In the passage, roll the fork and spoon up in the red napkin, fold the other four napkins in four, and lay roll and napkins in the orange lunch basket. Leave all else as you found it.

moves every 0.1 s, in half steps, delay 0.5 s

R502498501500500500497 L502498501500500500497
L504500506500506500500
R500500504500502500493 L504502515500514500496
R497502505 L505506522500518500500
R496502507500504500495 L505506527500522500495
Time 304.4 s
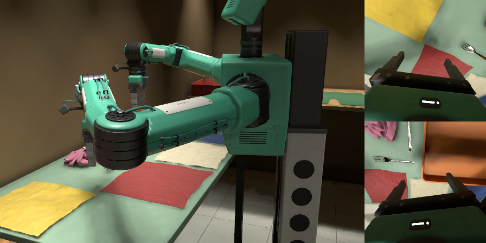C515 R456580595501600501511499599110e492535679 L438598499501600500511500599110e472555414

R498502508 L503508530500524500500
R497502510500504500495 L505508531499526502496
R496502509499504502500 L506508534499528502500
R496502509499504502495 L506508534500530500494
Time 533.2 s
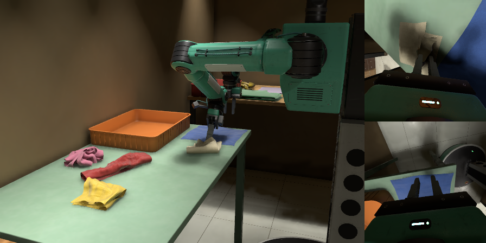C515 R558607679500600499593499463030e622519737 L527621608478579443512561578015e504528569

L497476501514502494500
L492470498521504490500
L490466497526504488507e473466442
L489460499531504486500
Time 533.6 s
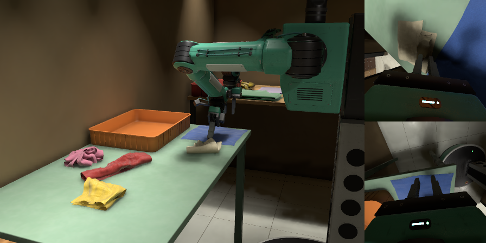C515 R558607679500600499593499463030e622519737 L528620612478579442512561578015e506528572

L489458499532506485500
L489458499532506485500
L489462499531504486503
L491468500526504488500
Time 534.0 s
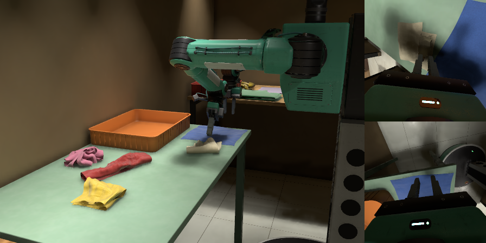C515 R558607679500600499593499463030e622519737 L527614613481586453517550585017e503525566

L494476499520504492500
L498488499511502496500
hold
L501498498
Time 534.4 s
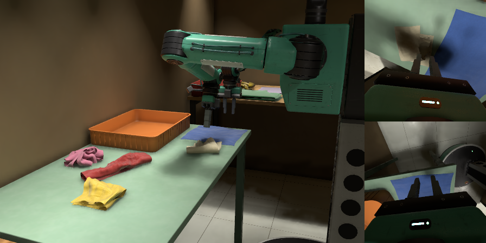C515 R558607679500600499593499463030e622519737 L525605613490596475525527593025e497518550

hold
hold
hold
L502500496
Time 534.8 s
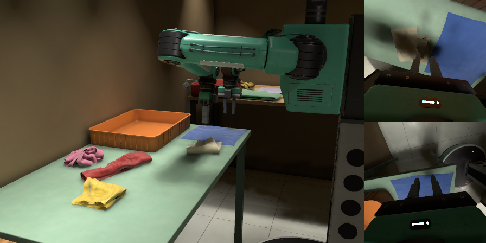C515 R558607679500600499593499463030e622519737 L524602614495599487528514595025e494518539

L502500496
L502500496
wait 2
L503508481505490498500
L503518466508480497500
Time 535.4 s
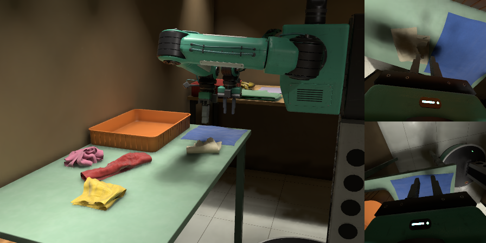C515 R558607679500600499593499463030e622519737 L524602614494599487528514595025e494518539

L502524456510472498500
L502526454512470499500e495518446
L503532462512470499500e495520446
L503536468510472498500e498526459
L502542479508476497500
L501544485508482497500
